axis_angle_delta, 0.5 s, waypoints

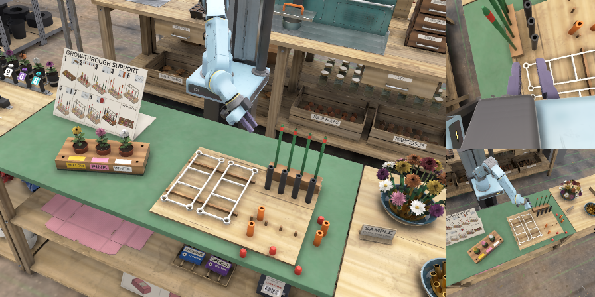R 565 360 241, 4 74 -67, 100 -5 -1, 24. Base. Camera 1697 683 1064, -73 -28 -63, -40 92 5

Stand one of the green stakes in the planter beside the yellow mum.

position: -4.0 7.1 -7.8; rotation: -0.17 -0.13 0.98 3.5
base: 0.0 0.0 0.0
